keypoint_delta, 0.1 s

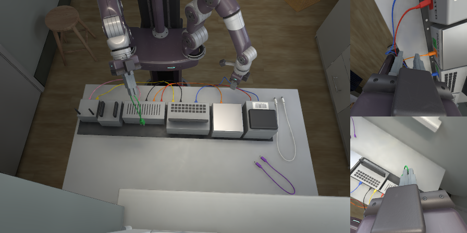R -170 747 434, 20 69 -70, -78 -32 -54, 3. L 278 1023 632, -1 100 0, -54 -1 -84, 30. Base. Camera 1139, -2 91 41, 100 2 0

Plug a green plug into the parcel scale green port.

R519499545515497504522502507 L500500500500500501500500501 B500500500
